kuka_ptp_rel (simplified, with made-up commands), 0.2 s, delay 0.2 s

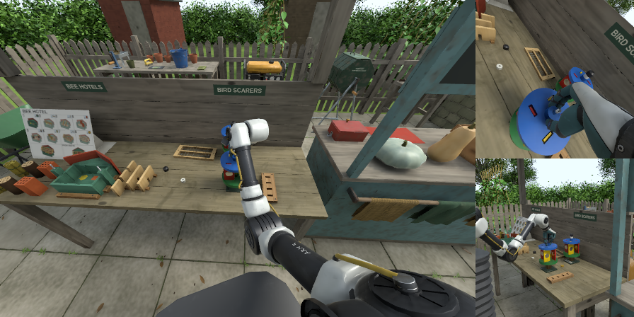R joints 38 -4 94 3 -95 -6, 592 -179 205, 0 4 -100, 99 17 1, 21, tips 15 27 124, 24 63 125, 6 64 125, -10 43 56, -22 42 51. Torso joints 381. Base. Camera 82 -28 689, 70 -22 -68, -30 -95 0

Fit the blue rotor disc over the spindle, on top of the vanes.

PTP_REL {A1 -0.16, A2 -0.27, A3 -0.02, A4 -0.85, A5 0.22, A6 0.80}
GRIP(6.0)
